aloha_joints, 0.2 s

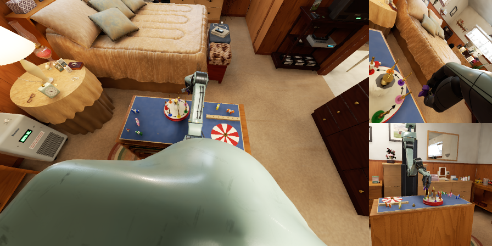R joints -15 26 94 12 -81 -27, 684 214 960, 13 -6 -99, 75 66 6, 11, tips 19 40 149, 31 70 151, 8 72 150, -14 51 68. Torso joints 671. Base. Head 21 62. Camera 69 24 1636, 45 17 -88, 37 -93 0
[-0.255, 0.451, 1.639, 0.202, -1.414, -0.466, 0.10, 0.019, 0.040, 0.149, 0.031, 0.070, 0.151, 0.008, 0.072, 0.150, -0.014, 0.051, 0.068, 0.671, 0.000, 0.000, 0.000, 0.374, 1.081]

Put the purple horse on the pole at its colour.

[-0.388, 0.460, 1.636, -0.041, -1.386, -0.145, 0.00, 0.020, 0.051, 0.145, 0.030, 0.064, 0.149, 0.008, 0.067, 0.148, -0.014, 0.051, 0.068, 0.671, 0.000, 0.000, 0.000, 0.372, 1.081]
